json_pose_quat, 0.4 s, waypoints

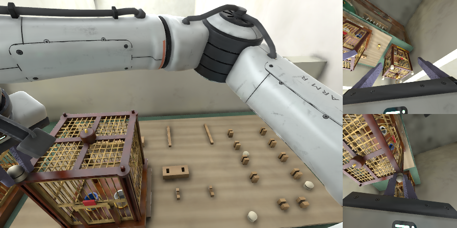R 434 158 315, 33 28 -90, -64 77 0, 23. L 339 382 429, 47 18 -86, -35 94 0, 128. Base. Head -25 37. Camera 148 -37 589, 72 -34 -60, -42 -91 0
{"right": {"position": [0.434, 0.158, 0.315], "rotation": [0.206, -0.334, 0.917, 0.076], "gripper": 0.023}, "left": {"position": [0.339, 0.382, 0.429], "rotation": [0.256, -0.170, 0.950, 0.047], "gripper": 0.128}, "base": [0.000, 0.000, 0.000], "head": [-0.434, 0.647]}

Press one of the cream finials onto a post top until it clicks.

{"right": {"position": [0.434, 0.157, 0.314], "rotation": [0.193, -0.336, 0.919, 0.070], "gripper": 0.039}, "left": {"position": [0.340, 0.382, 0.430]}}
